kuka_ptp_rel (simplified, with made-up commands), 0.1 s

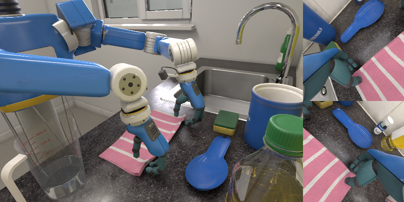R joints 92 29 -92 73 -90 67 -125, 605 22 29, -42 -5 -91, 90 13 -42, 32, tips 15 23 125, 21 70 125, 4 70 125. L joints 53 58 -46 94 67 -88 49, 580 248 28, -42 -6 -90, -89 -13 43, 32, tips 15 -23 124, 21 -70 125, 4 -70 125. Torso joints 614. Camera 865 -225 384, -59 66 -46, 76 64 -6

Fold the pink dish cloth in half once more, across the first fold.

R: PTP_REL {A1 0.63, A2 -0.17, A3 0.37, A4 -0.54, A5 0.56, A6 0.81, A7 0.11}
L: PTP_REL {A1 0.61, A2 -0.09, A3 0.27, A4 -0.57, A5 0.48, A6 -0.23, A7 -0.86}
